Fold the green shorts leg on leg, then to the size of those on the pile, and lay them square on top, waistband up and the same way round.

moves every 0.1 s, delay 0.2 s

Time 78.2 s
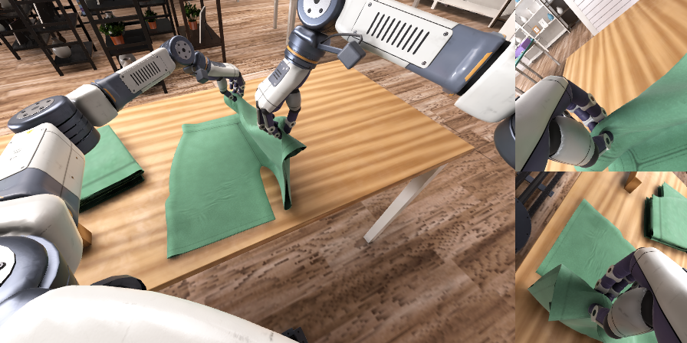C550 R515578344522597507408523469002t515541623i521557625m504558624r488554622l472555609e580535293 L483603416521597513417525451001t516458622i520443625m504443624r487446622l472444609e411566330 E522550

hold
R500500500 L499501500 B500500501
R502500499 L503500500500501500500 B500500503
R504500499500501500500 L507500500 B500500506
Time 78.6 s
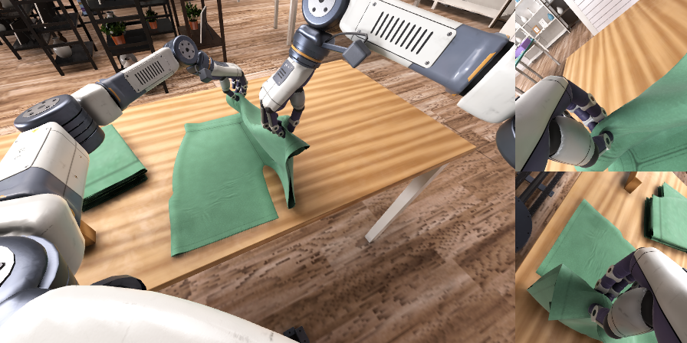C550 R516578345522597508408523469002t515541623i521557625m504558624r488554622l472555609e581535293 L485603417521597513417525451001t516458622i520443625m504443624r487446622l472444609e412566331 E522550

R507500498500502500500 L512499500500502500500 B500500509
R510500498500502500500 L516500501500502500500 B500500511
R513500498500503500500 L521500501500503500500 B500500513
R515499497500504500500 L524500501500504500500 B500500516
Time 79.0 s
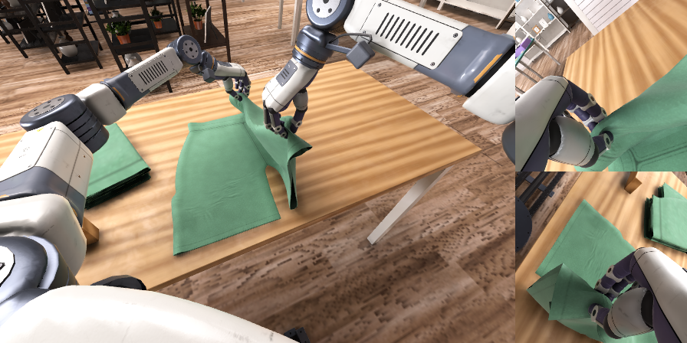C550 R518578344522597507407523471002t515541623i521557625m504558624r488554622l472555609e582535292 L488603417521597512416525452001t516458622i520443625m504443624r487446622l472444609e414567332 E522550

R517499496500504500500 L526499500500504500500 B500500518
R518500496500504500500 L528499500500504500500 B500500520
R519500495500504500500e517497492 L531500499500504500500 B500500521
R521500495500505500500 L533500499500505500500 B500500522
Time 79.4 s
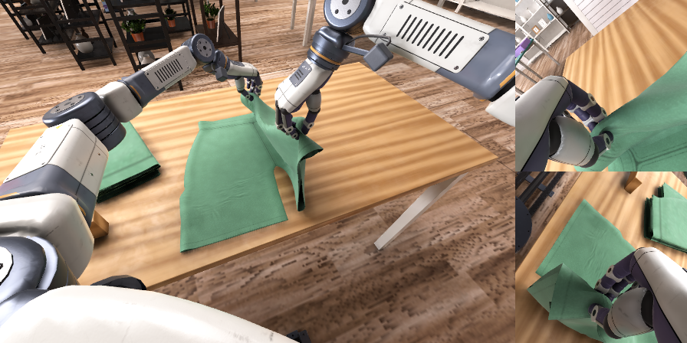C550 R525578343522597506406523476002t515541623i521557625m504558624r488554622l472555609e589536289 L499603417522597511413525457001t516458622i520443625m504443624r487446622l472444609e423567335 E522550

R521499494500505500500 L534500498500505500500 B500500523
R521500494499505500500 L534499498501505500500 B500500523
R521500494499505500500 L534499497501505500500e527497506 B500500523
R521500493500505500500 L534500496500505500500e528496505 B500500522
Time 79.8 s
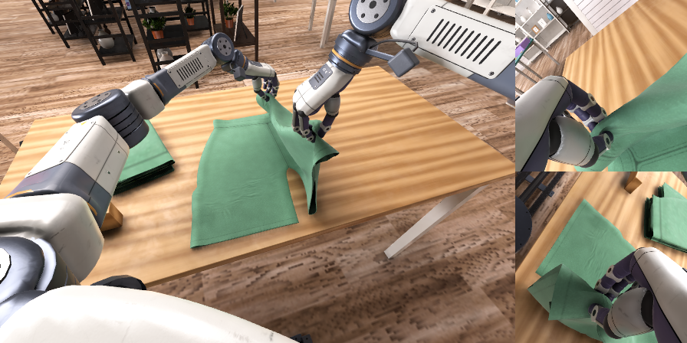C550 R532578341523597505404523482002t515541623i521557625m504558624r488554622l472555609e596535285 L511603416523597509411525463001t516458622i520443625m504443624r487446622l472444609e432567338 E522550

R520500493500505500500 L532500496500504500500e527497504 B500500522
R519499493500504500500 L531500496500504500500e527499502 B500500521
R517500493500504500500 L529499496500504500500e526498501 B500500520
R516500493500504500500 L527500495500504500500e525498501 B500500518
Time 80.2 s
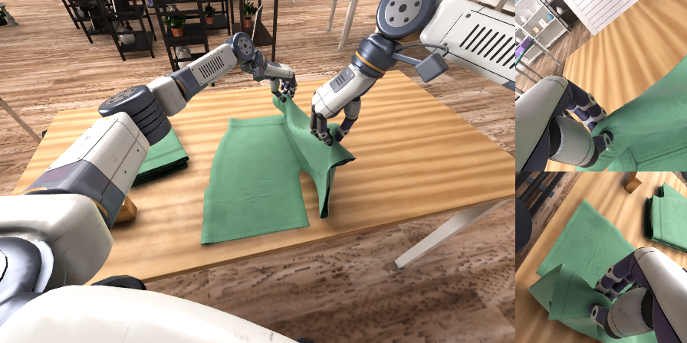C550 R541579338523597503403523489002t515541623i521557625m504558624r488554622l472555609e603536281 L524603415523597508408525469001t516458622i520443625m504443624r487446622l472444609e443566340 E522550

R514500494500504500500 L524500495500504500500e522497500 B500500516
R512499495500503500500 L520500496500503500500 B500500514
R510499495500502500500 L517499497500502500500 B500500512
R508499496500502500500 L513499498500502500500 B500500509
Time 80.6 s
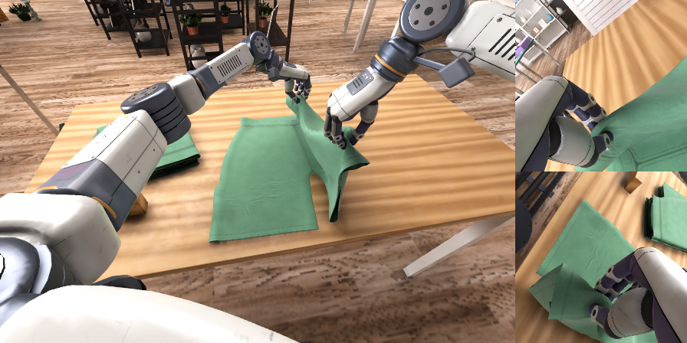C550 R547578335523597502403523494002t515541623i521557625m504558624r488554622l472555609e609536277 L535603413524597507407525474001t516458622i520443625m504443624r487446622l472444609e453565340 E522550

R506500497 L509500498 B500500507
L506500498
hold
R500500500
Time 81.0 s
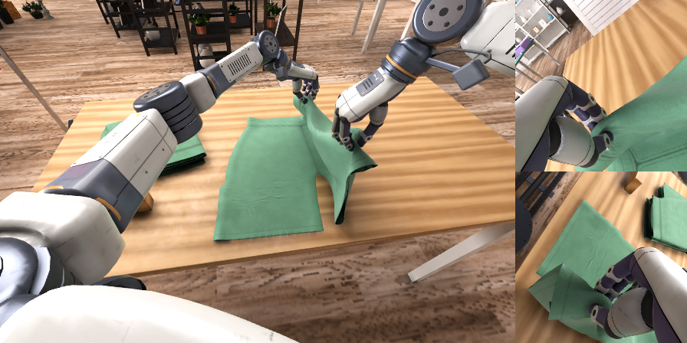C550 R550578334523597501403523496002t515541623i521557625m504558624r488554622l472555609e611536275 L540603412524597506406525476001t516458622i520443625m504443624r487446622l472444609e459564340 E522550

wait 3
L500500500
hold
hold
R497500500 L499500500
R493501499500500499500 L496501499500501499500
R489501498500499498500 L493501499500501498500
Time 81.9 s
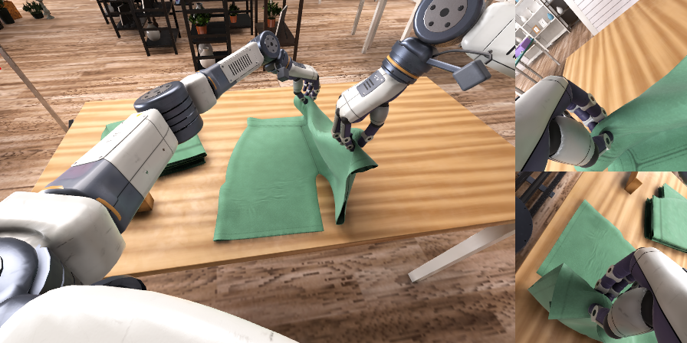C550 R550578334523597501403523496002t515541623i521557625m504558624r488554622l472555609e611536275 L540603412524597506406525476001t516458622i520443625m504443624r487446622l472444609e459564340 E522550

R487502498500499497500 L491502499501501497500
R484503498500499497500 L490502499501501497500
R483504497500499497500 L490503499501501497500
R482505497501499496500 L489503499500502497500
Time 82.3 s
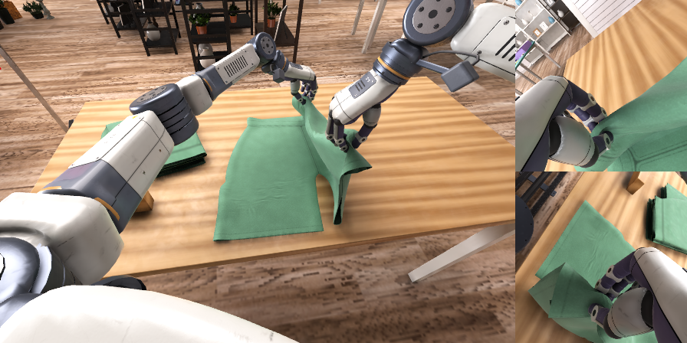C550 R547579334525597501403525495002t515541623i521557625m504558624r488554622l472555609e609536276 L538603412526596506406527477001t516458622i520443625m504443624r487446622l472444609e456566340 E522550

R481506497501499496500 L488503499500502497500
R480507497500499496500 L487504499501502496500
R479508497500499496500e485495510 L487504499501502496500
R478509497500499496500e484495510 L487505499501502496500
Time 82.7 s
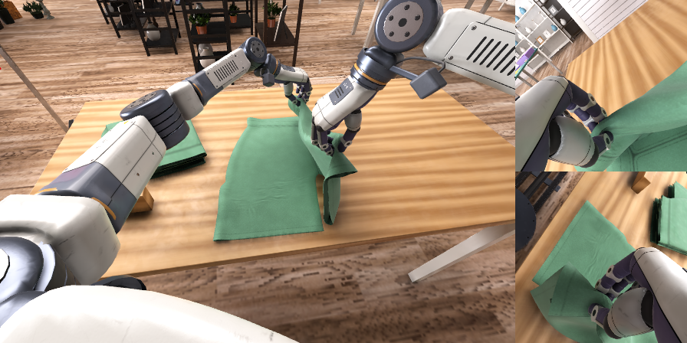C550 R539581333530595502405530494002t516541623i521557625m504558624r488554622l472555609e605535280 L534605411530595506407531479001t516458622i520443625m504443624r487446622l472444609e450569339 E522550

R477510497501499496500e483496510 L487505498501502496500
R477512496501498495500 L486506498501502496500
R476512496501498495500 L486507498501502495500
R476513496500498495500 L486507499500502495500
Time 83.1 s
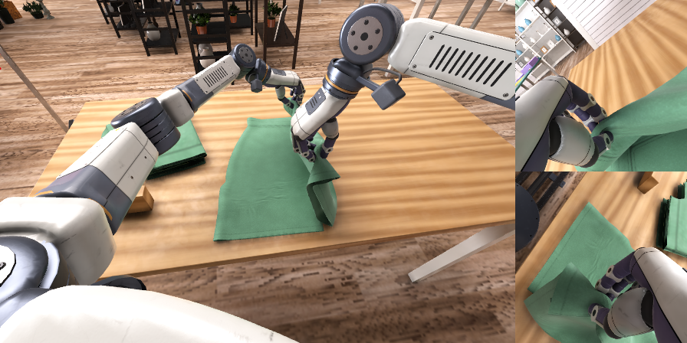C550 R530585331536593503407537493002t516540623i521557625m504558624r488554622l472555609e597533285 L528607411536593507409537483001t516458622i520443625m504443624r487446622l472444609e443574338 E522550

R476515496500498495500 L486508498500502496500
R477517497501498495500 L487508498500503496500
R477519496501498495500 L487510498501503496500
R477521496501497495500 L487510499501502496500
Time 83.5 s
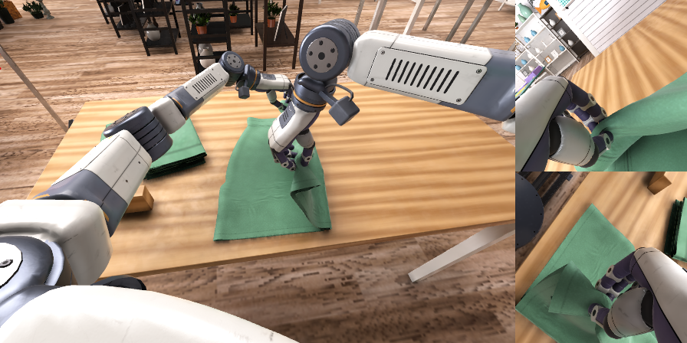C550 R522590330542590505410543490002t516540623i521557625m504558624r488553622l472555609e590533289 L524609410542591507411542485001t516458622i520443625m504443624r487446622l472444609e440577337 E522550

R477523496501497495500 L487510499500502496500
R478524496501498495500e477517511 L487510499500502496500
R479524496501498496500e479529511 L488510498500502496500
R480523496501497496500e481534509 L489510498501502496500
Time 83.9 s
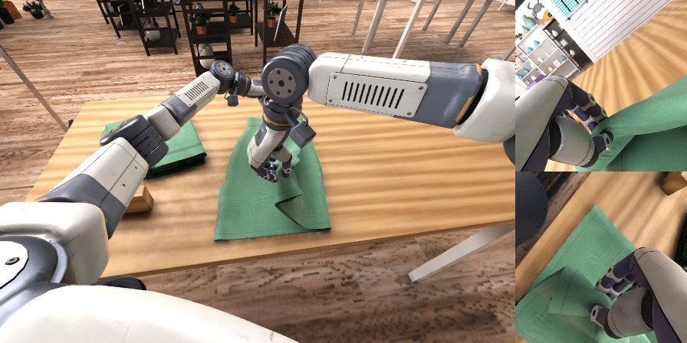C550 R512598329549587507414549488002t516540623i521557625m504558624r488553622l472555609e580535293 L518613409547588506413548489001t516458622i520443625m504443624r487446622l472444609e437581335 E522550

R481523496501497496500e480529507 L490510499501502496500
R482522497501498495500e478526506 L490509499500502497500
R483522496501498495500e478526504 L491509499500502497500e501503499
R484521496501498496500e479527503 L492509499500502497500e501502499
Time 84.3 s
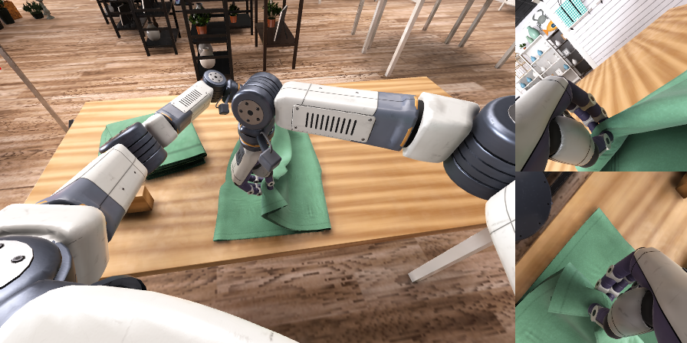C550 R503609327554583510418555485002t516540623i521557625m504558624r488553622l472555609e570550297 L514617409553585505416553492001t516458622i520443625m504443624r487446622l472444609e436584333 E522550

R485520497501498496500e481526501 L493509499500502497500
R487519498501498496500e482522500 L493508499500502498500
R488518498501498497500e483517500 L494507499500502498500
R490516498501498497500e486516499 L495506499500502498500
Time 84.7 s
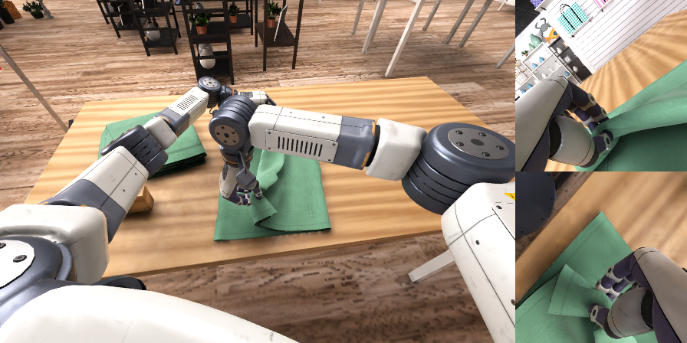C550 R497617326559580512422561484002t516540623i521557625m504558624r488553622l472555609e562560298 L510621408556582504418557495001t516458622i520443625m504443624r487446622l472444609e437585333 E522550

R492514498500498497500e486514499 L496506499
R494509498e490510499 L497503500500501499500
Re497505499 L498502500
hold
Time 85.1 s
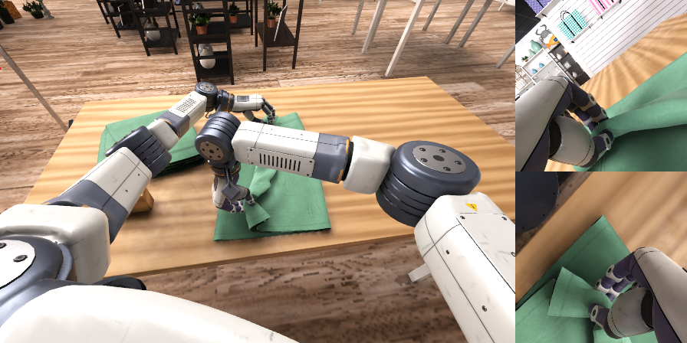C550 R494623325562577514425564482002t516540623i521557625m504558624r488553622l472555609e557565298 L509623408558581503419558496001t516458622i520443625m504443624r487446622l472444609e438586333 E522550

R500499500501500500500
hold
R500500500
hold
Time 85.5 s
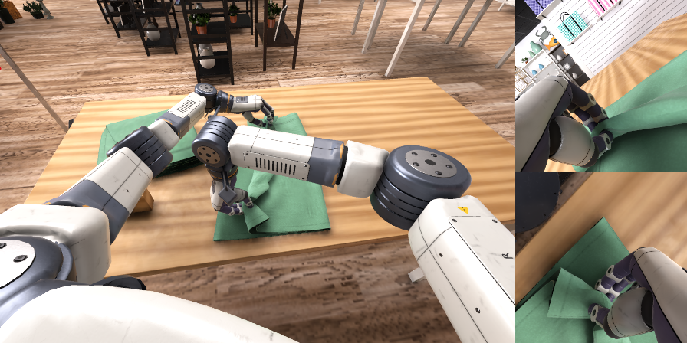C550 R493624325562577515425564482002t516540623i521557625m504558624r488553622l472555609e556566298 L508624408559581502419559497001t516458622i520443625m504443624r487446622l472444609e439586333 E522550

hold
R499500500 L499500500
R497501499 L498501500
R494501499 L497501500
R494501498 L496501500
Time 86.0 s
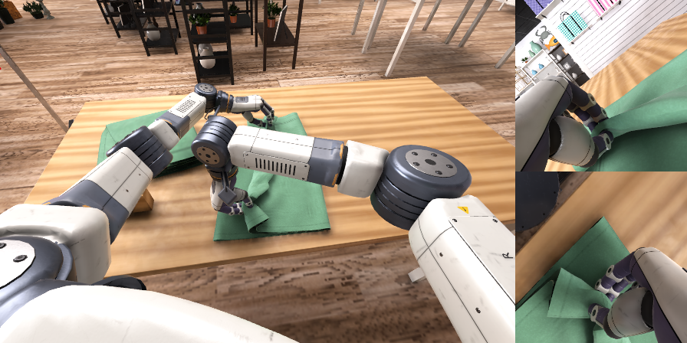C550 R493624325562577515425564483002t516540623i521557625m504558624r488553622l472555609e556566298 L508624408559581502419559497001t516458622i520443625m504443624r487446622l472444609e439586333 E522550

R494501498 L496501500
R494502498 L496502499
R494502499 L497502499
R495501499 L497501500
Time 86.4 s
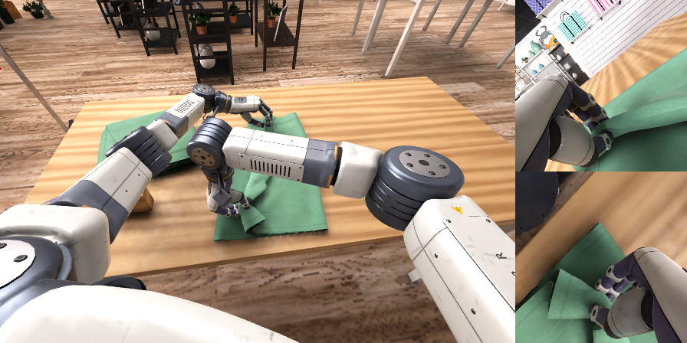C550 R491624324563577515425564482002t516540623i521557625m504558624r488553622l472555609e554566298 L507624408559581502419559497001t516458622i520443625m504443624r487446622l472444609e438586333 E522550

hold
hold
hold
R500500500
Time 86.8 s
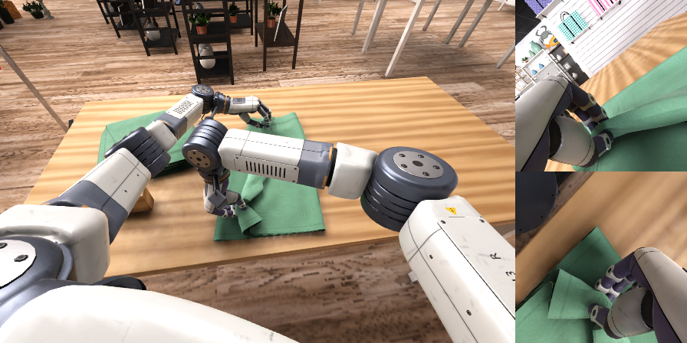C550 R489625324562577515425564483002t516540623i521557625m504558624r488553622l472555609e552567298 L506625408559581502419559497001t516458622i520443625m504443624r487446622l472444609e438586333 E522550

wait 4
R500500500499500501500
Rt500505499i500496499m500499500r500501500l500501500 Lt500497499i500504499m500501500r500499500l500499500
R500500500500500501500t500497501i500501500m500502501r500506500l500506500 Lt500505501i500499500m500498500r500494500l500494500
R500499500500500501500t499492501i500505500m500504500r500509500l500507500 Lt499509502i501496501m500496501r500492500l500493500
Rt499490501i500507500m500506500r500509500l500508500 Lt499512502i501492501m500493501r500491500l500492500
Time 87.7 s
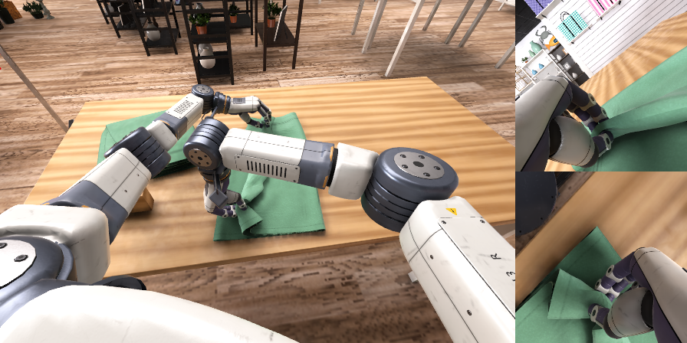C550 R489625324562577515425563482002t516540623i521557625m504558625r488554622l472556609e553567297 L506625408559581502419559497001t516459622i521443625m504442625r487446622l472444609e438586333 E522550

R500500500500500501500t500491501i500507501m500506501r500507500l500507500 Lr500493500l501493500
R500500500500500502500t500493500i500505500m500505500r500505500l500507500 L499500500t500506501i500495500m500495500r500495500l501494500
Rt500495500i500504500m500504500r500505500l500505500 Lt500504500i500496500m500496500r500496500l500495500
R500499500499500501500t500496500i500504500m500504500r500504500l500505500 Lt500504500i500496500m500496500r500496500l500496500
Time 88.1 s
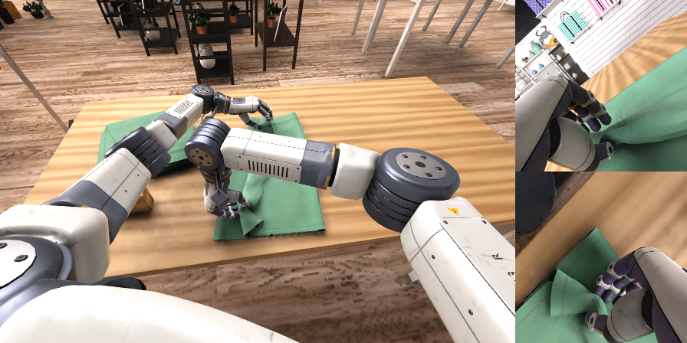C550 R489625324561578515424562482020t515530624i521565625m504564625r488565622l472566609e554567297 L506625408559581502419559497020t515471624i521435626m504436626r487435622l472434609e438586333 E522550

R499500500499500501500t500496500i500504500m500505500r500505500l500504500 L499500499t500505500i500495500m500495500r500495500l500495500
R499499500t500495500i500504500m500505500r500504500l500504500 L499499499t500505500m500496500r500496500l500496500
R498499500500501503500i500503500m500503500l500503500 L498499500i500497500m500497500r500497500l500497500
R497497500499502505500t500497500i500503500m500502500r500502500l500503500 L497497500t500503500i500498500m500498500r500497500l500498500
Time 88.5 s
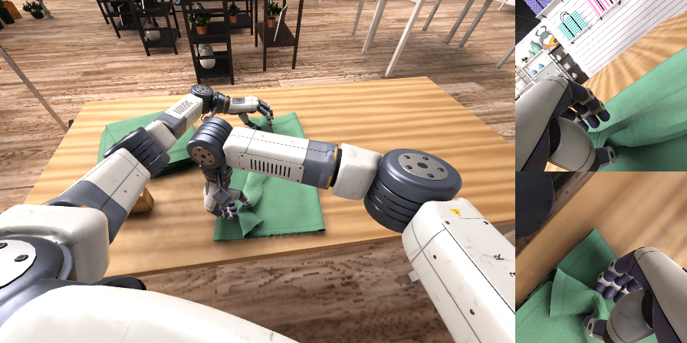C550 R489625324559580514423561481030t515524624i521570625m504570625r488571622l472572609e554567297 L505625408559581502419559497031t515476625i521430626m504430625r487430622l473428609e437586333 E522550

R494495500499503506500 L494495499
R492493499499503507500t500498500i500502500m500502500r500502500l500502500 L491494498t501502500i500498500m500498500l500498500
R490492498498503507500 L488493498
R490491499498503507500 L488491499r500499500l500498500
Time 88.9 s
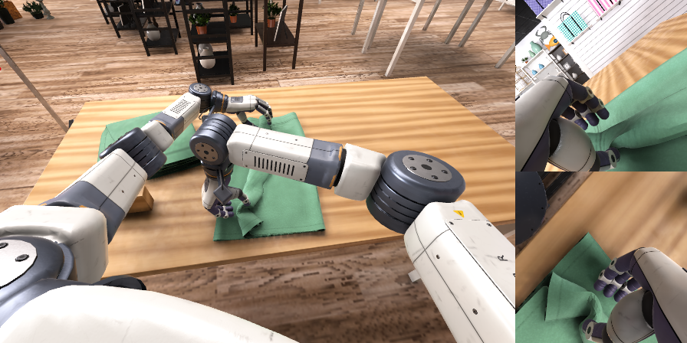C550 R487623324554583512418555483037t515521624i521573625m504573625r488573622l472576609e555568297 L504623407559581502419559497037t514479624i521428626m504427625r487426622l473425609e435586332 E522550

R490490499499504507500 L488490499500499500500t500501500m500499500l500499500
R491489499499504508500 L488489498500497501500
R493487499499505508500e508494501 L487487497500496502500
R493485500499506509500e511486502 L487485497500495503500
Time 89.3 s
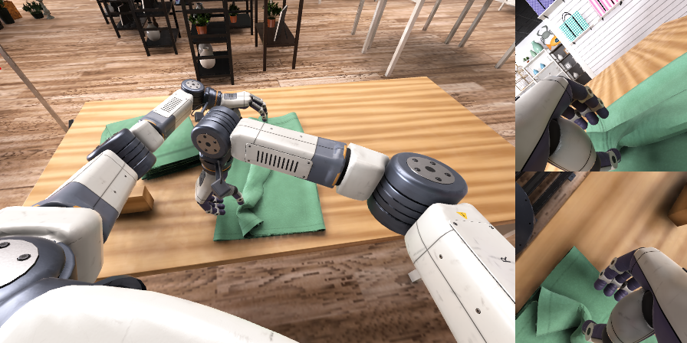C550 R482620323546589507412546486039t515520624i521574625m504574625r488574622l472576609e557569297 L499620407558581503419559496039t515480624i521426626m504426625r487425622l472423609e430586331 E522550

R494483500499506509500e513482502 L487484497500495503500
R495483500499506509500e511483502 L488484496499495503500
R498483500499506508500e514489500 L489483497499495503500
R500483500500507508500e515488500 L490483497499495503500
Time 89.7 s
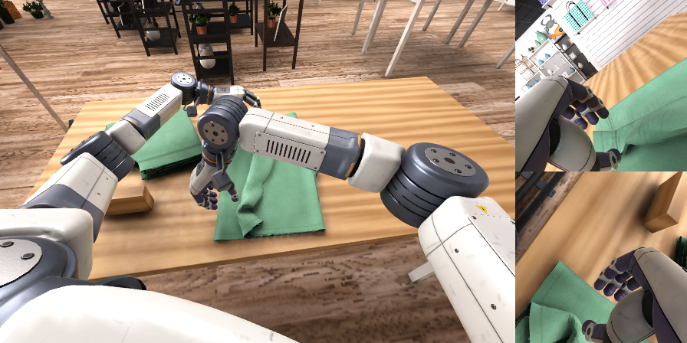C550 R479613323533594503406533494039t515520624i521574625m504574625r488574622l472577609e562563298 L493613406554584507417555489040t515481624i521426626m504425626r487425622l472423609e417584327 E522550

R503482500500508507500e518485499 L491483497499494504500
R506481501500509507500e521483498 L492484496499493505500
R510481501500509506500e522484497 L492484496499492506500
R512482501501509506500e524481496 L493485495498493506500
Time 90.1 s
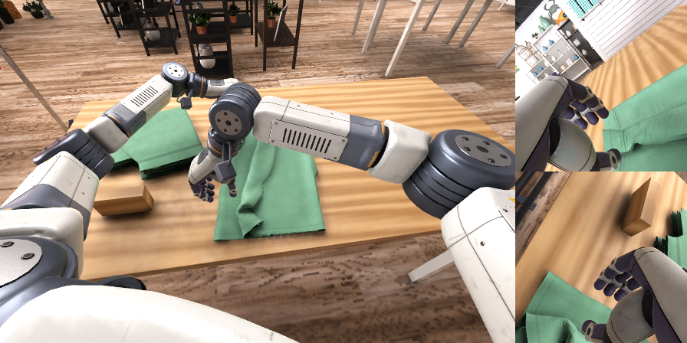C550 R479606323525597500403525503039t515520624i521574625m504574625r488574622l472577609e566559297 L489607405549586510415550483040t515481624i521426626m504425626r487425622l472423609e411582326 E522550

R515481502501509506500e525483495 L494485495498493505500
R517481503501510506500 L495485495498493505500
R519480503500509506500 L496485495499493506500
R518483502500508505500 L497487495499494505500
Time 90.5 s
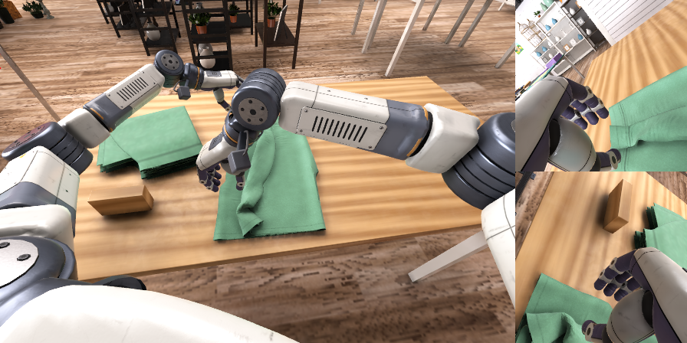C550 R484598323516599498403516516039t515520624i521574625m504574625r488574622l472577609e576552296 L486601403541590513414543472040t515481624i521426626m504425626r487425622l472423609e404576324 E522550

R512489502500505503500 L498492497
R505496501
hold
R499500500 L499501501
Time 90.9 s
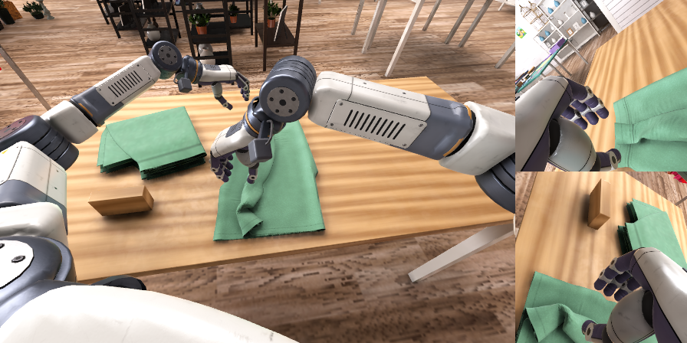C550 R490593324510600498404510525039t515520624i521574625m504574625r488574622l472577609e585550293 L485597401535592514414538466040t515481624i521426626m504425626r487425622l472423609e400571323 E522550

L500500500500500501500
hold
hold
hold
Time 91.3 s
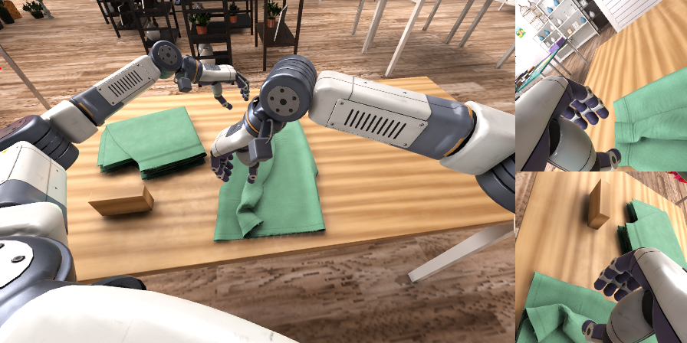C550 R490593324510599497404510525039t515520624i521574625m504574625r488574622l472577609e585550293 L485597401535593514414538466040t515481624i521426626m504425626r487425622l472423609e400571322 E522550

R502501503500500501500t500498500i500502500m500502500r500502500l500502500 L504501499499501501500t500501500i500499500m500499500r501499500l500499500
R504503505501499503500t500496500i500504500m500504500r500504500l500504500 L509502498499502503500t500503500i500497500m500498500r501497500l500497500
R506504507501499504500 L515502497499503505500e509493508
R507504508501498505500t501495500i500505500m500505500r500505500l500505500 L517502496499503507500t500503500i500496500m500497500r500497500l500497500e511493509
R507505509501498506500 L518503495499503508500
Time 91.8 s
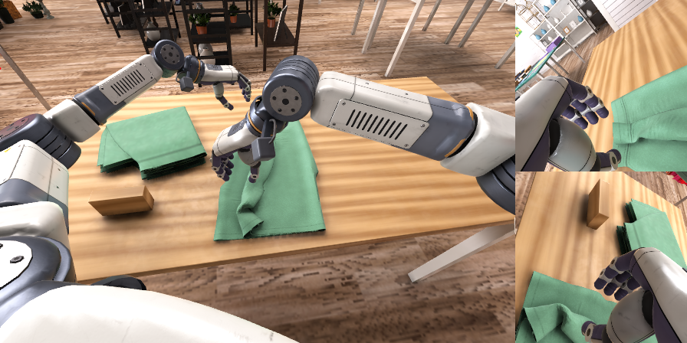C550 R490593325508600498403508525043t514518624i521576625m504576625r488576622l472579609e586551293 L486597401533593513413536467042t515482624i521425626m504425626r488424622l472422609e402571324 E522550

R507507509501498506500t500495500i500505500m500505500r500505500l500505500 L519505495498504508500t500504500i499496500m500496500r500496500l500497500
R507507510501498506500t500495500i500504500m500504500r500504500 L520505495498505508500l500497500
R508508511501498507500t500495500i500504500m500504500r500505500l500504500 L521507495498505509500t500505500i500496500m500496500r500496500l500496500
R508509511501498508500t500495500i500505500m500505500r500505500l500504500 L521507495498505510500t500503500
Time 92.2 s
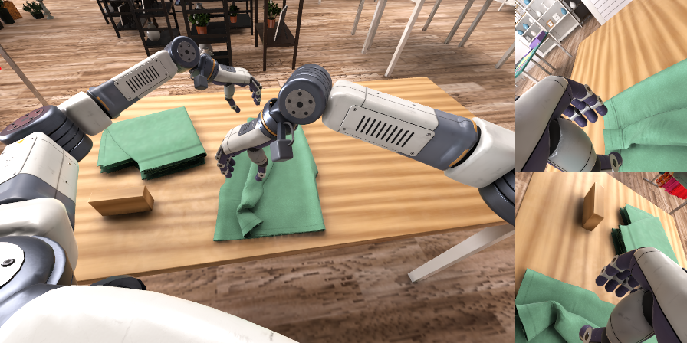C550 R493596329501600499402501522053t515513624i521581625m504581625r488582622l472584609e590557291 L493599399524597510408526471049t515485624i521421626m504421626r488421622l472419609e407569328 E522550

R508511510501498508500t500495500i500505500m500505500r500505500l500504499 L521509495498505511500t500505500i500496500m500495500r500496500l500496500
R508512509502497508500t500494500i500506500m500506500r500506500l500504499 L520510495498505511500t500503500
R507512509502497508500t500495500i500505500l500504499 L519511495498505511500t500505500i500495500m500495500r500495500l500496500
R507513509502497508500t500494500i500506500m500506500r500506500l500505498 L517511495498506511500l501499500
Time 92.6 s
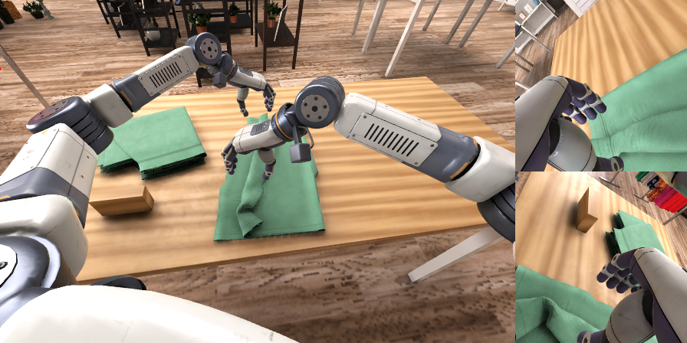C550 R495599333490600501402490519066t515507624i521587625m504588625r488588622l472590609e593564288 L501602397511599505403512477058t515490624i521416626m504417626r488416622l472414609e416568333 E522550

R506514507501497509500t500495500i500505500m500505500r500505500l500504498 L516511496498506511500t500505500i500495500m500496500r500495500l501497499
R505514506501498509500t500493500i500506500m500507500r500507499l500506497 L514513497497506512500l500497499
R505515505501498509500i500505500l500506497 L512513498497506512500t500505500i500496500m500495500r500495500l500495498
R504515504502497508500t500494500i500505500m500507500r500506500l500507497 L510514498498505511500
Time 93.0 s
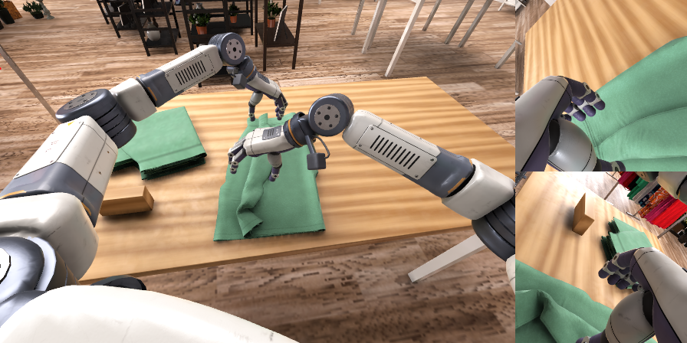C550 R498604336478598502403478515080t515499624i521595625m504594625r488595622l472594607e595573285 L508607394496600502401496485069t515495625i521411626m504411626r488411622l473410609e427566337 E522550

R503515503502497508500t500495499i500505499m500506500r500505500l499507497 L507514498498505510500t500503500i500497500m500497500r500497499l500497499
R501514502501498507500t500496499r500504500l499506497 L504514499498504509500
R501515501501499505500e500513494 L502514500499503506500r500499500e514498502
R500516500i500501500 L501515500500502503500
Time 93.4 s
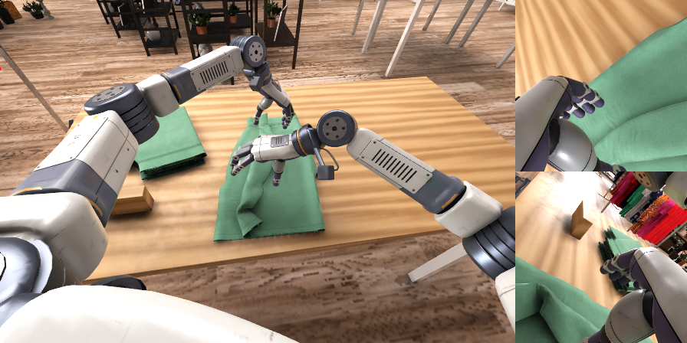C550 R499610338467594503406466510096t515491624i521602625m504603625r487603622l473600605e596583281 L511612393480598499402480493078t515500625i521407626m504407626r488406622l473405607e438565339 E522550

R500516500 L500515500
R500515500 L500515500
R500514500 L500515500
R500514499 L500515500
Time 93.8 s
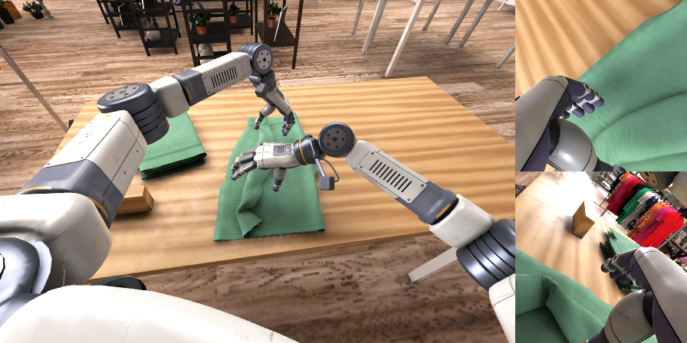C550 R499617339462593504408462509096t515490623i521604625m504604625r487604621l472603603e595588278 L511619393474597499403474496079t515500625i521406626m504406626r488405622l472404607e442566339 E522550

R500513500 L500513500
R500511500 L500511500
R500509500 L500509500
R500505500 L500505500
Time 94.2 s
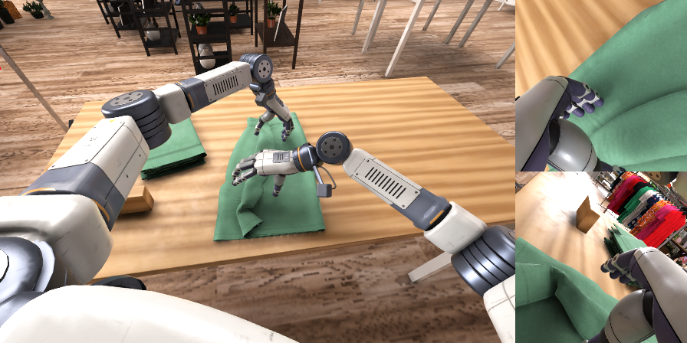C550 R499622338462593504408462509096t515490623i521604625m504604625r487604621l472603603e594590277 L511624394474597499403474496079t515500625i521406626m504406626r488405622l472404607e443568339 E522550

hold
hold
L500500500
hold
R498500500 L498500500
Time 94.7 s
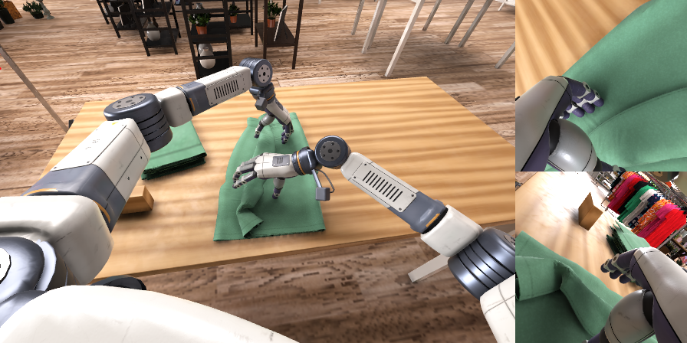C550 R499624338463593504408462509096t515490623i521604625m504604625r487604621l472603603e594592277 L511626394474597499403474496079t515500625i521406626m504406626r488405622l472404607e443570339 E522550

R495500499 L495500500
R492500499 L492501500
R490500499 L490501500
R489500499 L490501500
R489500498 L490500500
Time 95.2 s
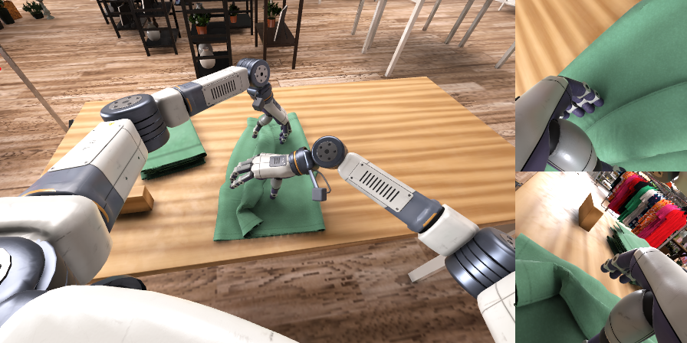C550 R496624338463593504408462509096t515490623i521604625m504604625r487604621l472603603e592592278 L509627394474597499403474496079t515500625i521406626m504406626r488405622l472404607e440570339 E522550

R488500498 L489500499
R488500498 L488500500
R488501499 L488501500
R488500499e494497505 L488501500
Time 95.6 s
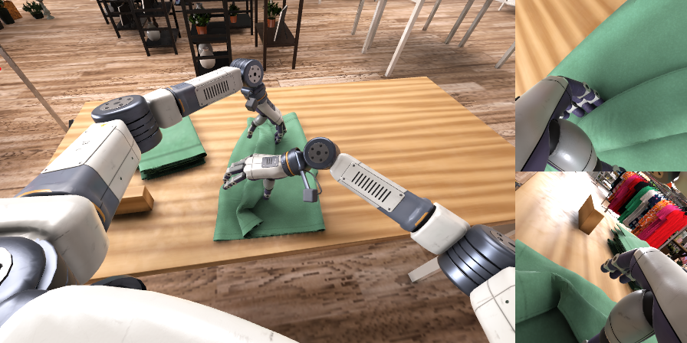C550 R492624337462593504408462509096t515490623i521604625m504604625r487604621l472603603e591592279 L505627393474597499403474496079t515500625i521406626m504406626r488405622l472404607e437570338 E522550

R488500499 L488500500
R488499500 L488500500
R488500500 L488500501
R488500500 L489500501
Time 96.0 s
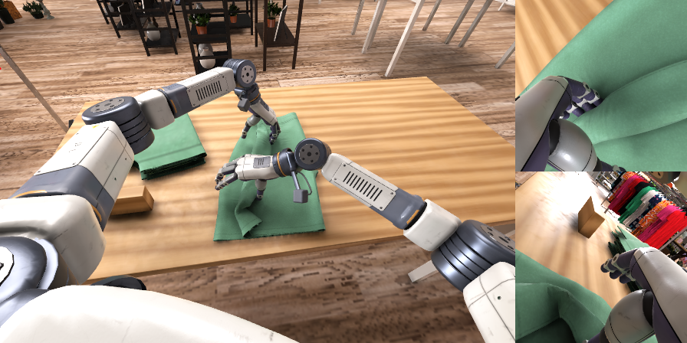C550 R487624337463593504408462509096t515490623i521604625m504604625r487604621l472603603e588591281 L500627393475597499403475496079t515500625i521406626m504406626r488405622l472404607e434570337 E522550

R489500501 L489499501
R490499502 L489500500
R490498502 L490500501e493497499
R490499501 L491500501e493495499
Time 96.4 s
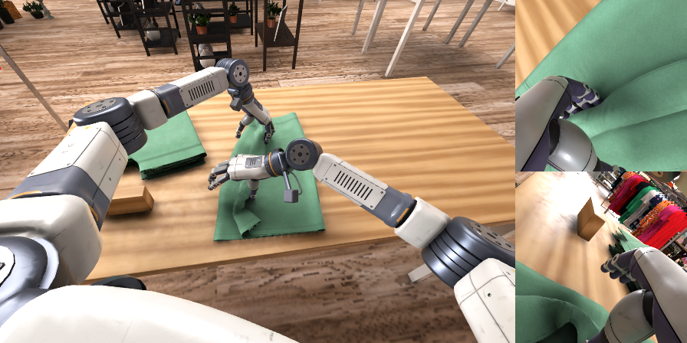C550 R482624337463593504408462509096t515490623i521604625m504604625r487604621l472603603e584591283 L495627394475597499403475496079t515500625i521406626m504406626r488405622l472404607e429570336 E522550

R493500501 L493499501e496497500
hold
hold
R500500500
